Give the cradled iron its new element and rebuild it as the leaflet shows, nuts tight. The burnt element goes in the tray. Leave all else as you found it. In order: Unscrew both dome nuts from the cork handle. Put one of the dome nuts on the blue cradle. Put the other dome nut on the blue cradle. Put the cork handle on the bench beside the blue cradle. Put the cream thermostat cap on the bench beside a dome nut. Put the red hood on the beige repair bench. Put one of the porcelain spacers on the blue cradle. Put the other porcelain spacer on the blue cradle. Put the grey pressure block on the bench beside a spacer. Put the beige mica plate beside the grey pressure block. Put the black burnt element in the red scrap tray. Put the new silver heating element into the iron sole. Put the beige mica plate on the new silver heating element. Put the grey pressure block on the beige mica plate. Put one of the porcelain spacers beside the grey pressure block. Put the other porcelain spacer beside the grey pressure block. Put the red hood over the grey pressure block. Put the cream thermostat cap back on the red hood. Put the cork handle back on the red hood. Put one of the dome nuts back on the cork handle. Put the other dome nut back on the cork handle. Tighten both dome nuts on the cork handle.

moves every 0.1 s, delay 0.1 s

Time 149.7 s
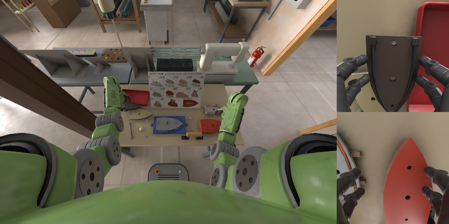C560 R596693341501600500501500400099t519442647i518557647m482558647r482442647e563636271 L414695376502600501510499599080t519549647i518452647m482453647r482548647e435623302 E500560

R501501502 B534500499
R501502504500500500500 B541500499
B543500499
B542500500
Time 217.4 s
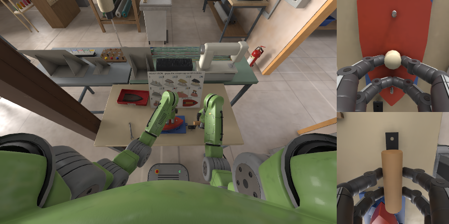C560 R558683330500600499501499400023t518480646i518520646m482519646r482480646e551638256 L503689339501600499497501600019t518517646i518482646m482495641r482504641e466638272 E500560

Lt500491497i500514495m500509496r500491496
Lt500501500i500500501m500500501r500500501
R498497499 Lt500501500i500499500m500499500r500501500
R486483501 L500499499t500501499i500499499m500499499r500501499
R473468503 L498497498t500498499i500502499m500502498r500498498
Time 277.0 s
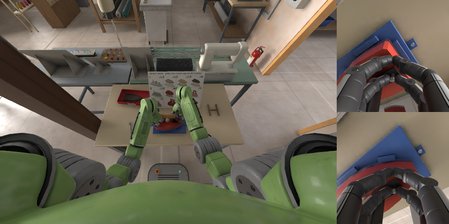C560 R519689343493599491577500436000t518494646i518505647m482512647r482491647e543630274 L480689337508599509423500564000t518505646i518493646m482488647r482510646e455645258 E500560

R505501488500560500500t500501499i500497498 L496501508500560501500
R502501488500561500500 L499501509500560501500
R500501488499561500500 L501501509500560500500t500498499i500504498
R497501489499562500500 L502501509500561500500
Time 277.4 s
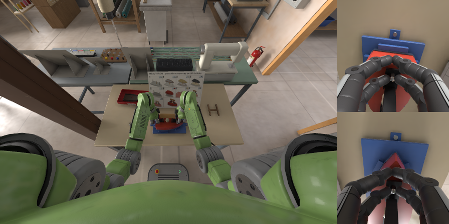C560 R520689340489599500501501400000t518493646i518506646m482512647r482489647e545636265 L478689340512599500500500600000t518505646i518492646m482488647r482511647e455641266 E500560

R495501490499559500500 L504501508500559500500
R495501492500548500500 L505500505501547500500
R496501494500534500500 L503500503501532500500e504497509
R498501496499518500500t500499499i500500499m500497498r500503498e500500498 L502500501501517500500t500501499i500501499m500504498r500496498
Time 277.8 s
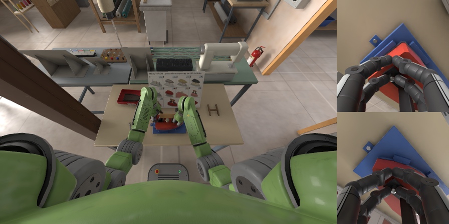C560 R519689336492599508428500431000t518493646i518506646m482512647r482489647e546640259 L479689343508599491573500569000t518505647i518492646m482488647r482510647e457636274 E500560

Rt500495500i500506500m500501499r500499499 Lt500507500i500495500m500500499r500501499
R500500499t500492501i500510501m500503500r500496500 Lt500510500i500492501m500497500r500504500
R500499499500495500500m500504500r500495500 L499499499500495501500t500509500m500497500r500505500
R503499502500475500500 L497498496500474501500t500505500r500505500
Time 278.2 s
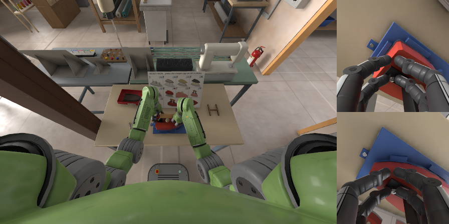C560 R519689336494599509418500443006t518488646i518510646m482513646r482488646e546640258 L480689344507599490582500557007t518511646i518489646m482487646r482512646e458636275 E500560

R505498505500453500500i500502500 L495498493500453500500t500501500r500503500
R505498507500442501500 L494499490500442500500r500501500
R503499509500440500500 L496499489500440500500
R501499510501439500500m500499500 L499499489500439500500r500499500
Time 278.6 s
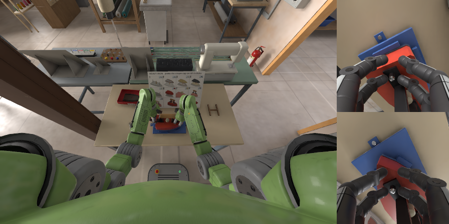C560 R520688337490599503462499407015t518484647i518515647m482516646r482484646e546637261 L478688341511599495538500593015t518516646i518484647m482484647r482516646e456639270 E500560

R499499509501439500500 L501500489500440500500
R497499508501440500500r500501500 L504500490500440500500
R495499507500442500500 L505500491500442500500
R495500505500453500500 L505501493500453500500
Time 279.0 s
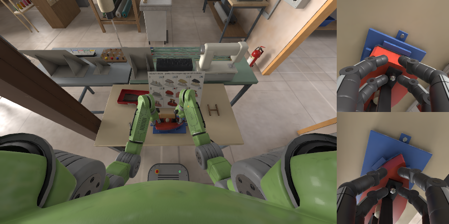C560 R520688342491599494548500412015t518484647i518516647m482515646r482484646e544632270 L479688338510599506452500588015t518515646i518484647m482484647r482515646e455644261 E500560

R496501503500468501500 L504502495500468500500
R499501501501484500500 L502502498500483500500
R500500499501495500500
L500500499
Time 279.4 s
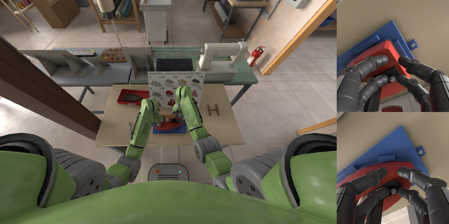C560 R518689343494599490585499447015t518484647i518516647m482515646r482485646e542629275 L480689336506599510415499553015t518515646i518485647m482484646r482515646e455645258 E500560

hold
Rt500503500i500497500m500498500r500502500 Lt500498500i500503499m500502500r500498500
Rt500505500i500495500m500496500r500504500 Lt500496500i500506499m500504500r500496500
Rt500505500i500495500 Lt500496500i500505500r500496500
Rt500505500i500495500m500496500r500505500 Lt500496500i500504500m500505500r500495500
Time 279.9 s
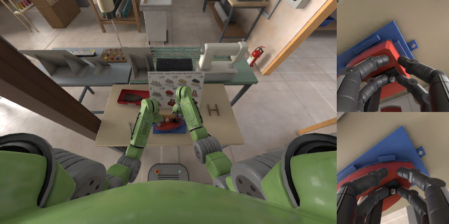C560 R518689343494599491585500447010t518487647i518513647m482514646r482485646e542629275 L480689336506599510415500552011t518513646i518487646m482485646r482514646e455645258 E500560

Rt500505500i500495500m500501500r500505500 Lt500496500i500504500m500505500r500501500
Rt500505500i500495500m500501500r500506500 Lt500496500i500505500m500506500r500501500
Rt500504500i500495500r500507500 Lt500496500i500505500m500506499
Rt500503500r500507499 Lt500496500i500504500m500507499
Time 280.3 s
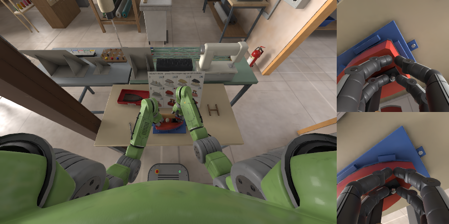C560 R518689344494599491585500447000t518493647i518508647m482514647r482486647e542629275 L480689336506599510415500552000t518508646i518492646m482486647r482514647e455645258 E500560

R501502498500504500500r500508499 L499501500499504500500m500504499r500499500
R504502495500524500500r500505499 L497501503499525500500t500497498i500506497m500507497r500494497
R506502492500546499500t500505498i500492497m500494498r500507497 L494501506500547500500r500494498
R506502490499558499500 L494501508500558500500t500496498i500507497m500507498r500493498
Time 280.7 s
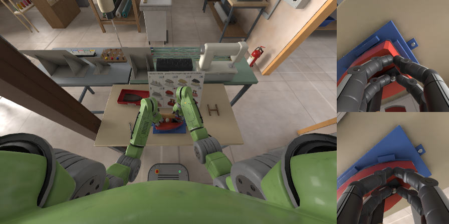C560 R519688343493599492576500435000t518494647i518507648m482514647r482489648e543630274 L480689336508599509424501565000t518506647i518493647m482489647r482513647e455645259 E500560

R505502489499561500500r500507497 L495500509500560501500m500507498
R503501489500561500500i500493497 L498500509501560501500
R501501488500561499500 L500501509501561500500
R498501488499561500500 L502501509500561500500
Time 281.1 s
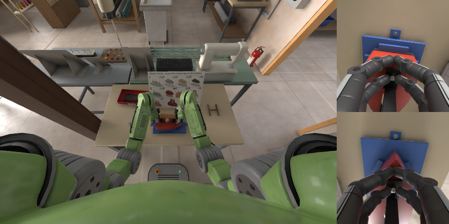C560 R520689340489599500500500400000t518494647i518506648m482512646r482490647e545636265 L478689340512599500500500600000t518506646i518494647m482489647r482511646e455642266 E500560

R496501489499559500500 L503500509500559500500
R496502492499547500500t500504498i500494497 L503500507501547500500t500497499i500506498
R496501494500533500500 L503500504501533500500i500505498
R498501496500518500500t500500498i500498498m500498499r500504498 L501500503501518501500t500500499i500501498m500504498r500497499
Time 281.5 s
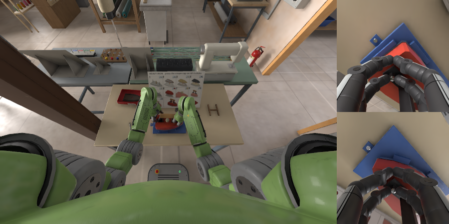C560 R519689336492599508427500431000t518494647i518506647m482512646r482490647e546640259 L479689343509599491572500569000t518507647i518494647m482489647r482511646e457637274 E500560

Rt500494499i500505499m500501500r500499499 L500500501t500506500i500494500m500499500r500501500
R500500498499500500500t500490500i500510500m500503501r500495500 Lt500509500i500490500m500496500r500504500
R500500499499495500500t500491500m500503500r500495500 L499499499501495500500m500496500r500505500
R503499502500475500500m500503500r500495500 L497498496500474500500m500496500
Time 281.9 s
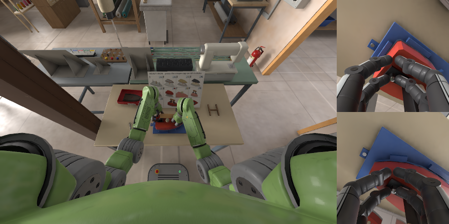C560 R519689336494599509418500443005t518489646i518510646m482513646r482488646e546640258 L480689344506599490582501557006t518512647i518490646m482488647r482512646e458636275 E500560

R505498505500453500500i500502500 L495498493500453500500t500501500i500498500r500502500
R505498508500442500500 L495499491500442500500m500499500
R503498509500440500500t500501500r500499500e498486519 L496499489500440500500
R501499509501440500500r500501500 L499499489500440500500
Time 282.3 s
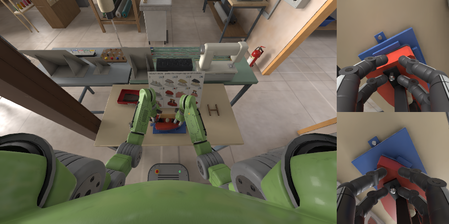C560 R520688338490599503462499407016t518483646i518516647m482516646r482484646e546638262 L478688342511599495538500593015t518516647i518484647m482484647r482516646e456639270 E500560

R499499509501439500500 L501500489500440500500
R497499508501439500500 L504500490500440500500
R495499507500442500500 L505500491500442500500
R495500505500454500500 L505501493500453500500
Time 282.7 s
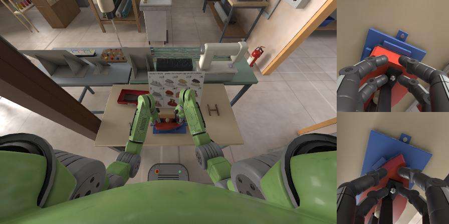C560 R520688342491599494549500413015t518484646i518516647m482516646r482484646e544632270 L479688338510599506452500587015t518516647i518484647m482484647r482516646e455644261 E500560

R496501503501468500500 L504502495500468500500
R498501501501484500500 L502502497500483500500
R500501499500495500500
hold
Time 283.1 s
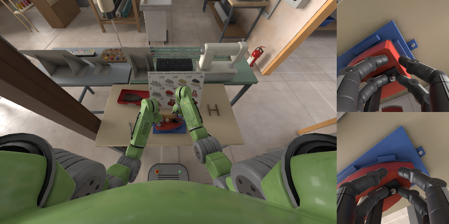C560 R518689343495599491585499447015t518485646i518516647m482516646r482485646e542629275 L480689336506599510415500553015t518516647i518484647m482484646r482516646e455645257 E500560

L500500500
hold
R500502498
R500504498t500502500i500496499m500498500r500502500 Lt500497500i500503500m500502500r500498500
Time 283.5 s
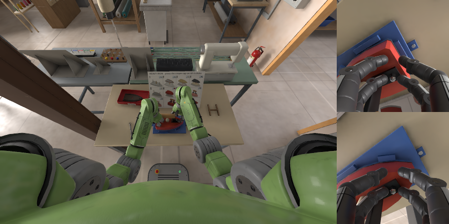C560 R518689343495599490585500448015t518485646i518516647m482516646r482484646e542629275 L480689336506599510415500552015t518516647i518484647m482484646r482516646e455645258 E500560

Rt500504500i500494499m500496500r500504500 Lt500495500i500505500m500504500r500496500
Ri500495500r500504501 Lt500495500r500496500
Rt500504500i500496500m500495500 Lt500495500i500505500m500505500r500496500
R500505498t500504500i500496500m500495500r500505500 Lt500495500i500505500m500505500r500501500
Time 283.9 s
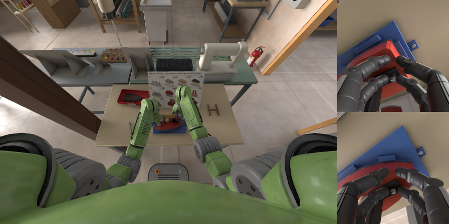C560 R518689344494599490585500448007t518488646i518511646m482516647r482485647e542629276 L480689336506599510415500553006t518511647i518489647m482485647r482513647e455645258 E500560

Rt500504500i500495500m500494500r500506500 Lt500495500i500505500m500506500r500501500
Rt500504500i500495500m500499500 Lt500496500i500505500m500506500
Rt500504500i500496500m500500499r500506500 Lt500497500m500507500
R501505497500503500500t500504500m500500499r500507499 L499501501500504500500m500507500
